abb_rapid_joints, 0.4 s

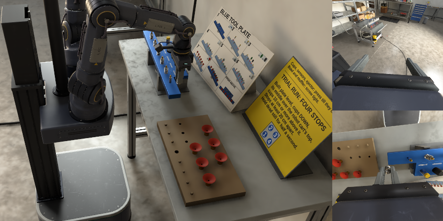R joints -45 16 -41 101 -11 69 9, 413 -209 152, 0 -1 -100, 1 100 -1, 17. L joints 113 -11 11 101 -58 89 -69, -169 475 297, -86 -32 -41, -35 94 0, 110. Torso joints 485. Base. Camera -10 -1421 1102, 23 72 -66, 97 -25 6
T_ROB_R: MoveAbsJ [-44.7,15.8,-40.8,101.4,-10.9,68.7,9.5], vmax, fine, tool0;
T_ROB_R: g_MoveTo 16.5;
T_ROB_L: MoveAbsJ [112.9,-11.1,11.2,101.1,-58.3,88.5,-68.9], vmax, fine, tool0;
T_ROB_L: g_MoveTo 110.0;
Set_torso [484.9];
Set_base [0.0,0.0,0.0];

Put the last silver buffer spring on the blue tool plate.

T_ROB_R: MoveAbsJ [-52.5,19.0,-37.0,101.2,-8.4,69.6,20.2], vmax, fine, tool0;
T_ROB_R: g_MoveTo 11.6;
T_ROB_L: MoveAbsJ [112.9,-11.1,11.2,101.1,-58.3,88.6,-68.9], vmax, fine, tool0;
